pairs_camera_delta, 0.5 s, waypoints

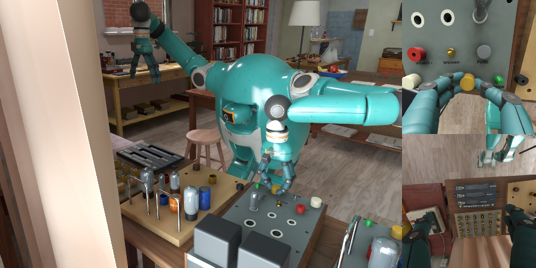R -220 -218 1114, -1 93 36, 75 24 -61, 126, tips 0 -75 146, 12 74 147, -12 74 147. L 216 154 837, 5 95 31, -78 -16 61, 14, tips 0 16 144, 12 -16 146, -12 -15 146. Base. Camera 520, 1 -93 -36

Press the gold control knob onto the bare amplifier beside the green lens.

R: position x=+0 y=+0 z=+0 | L: position x=+0 y=+12 z=+5 grip=-14 thumb thumb_x=+0 thumb_y=-29 thumb_z=-17 index index_x=+0 index_y=+25 index_z=-11 middle middle_x=+0 middle_y=+24 middle_z=-12
